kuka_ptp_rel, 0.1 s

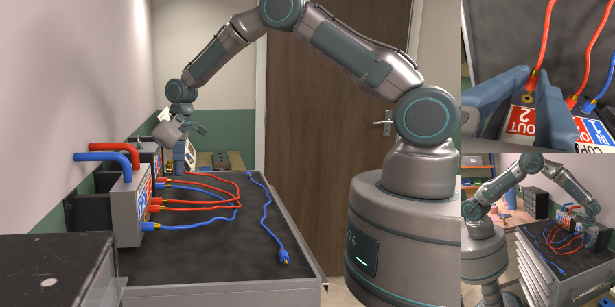R joints 35 48 81 6 48 -35, 580 -365 1016, 8 3 -100, 7 100 3, 17. Torso joints 305. Camera 567 707 1336, -14 -96 -24, -99 14 0

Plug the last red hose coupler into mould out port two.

GRIP(10.9)
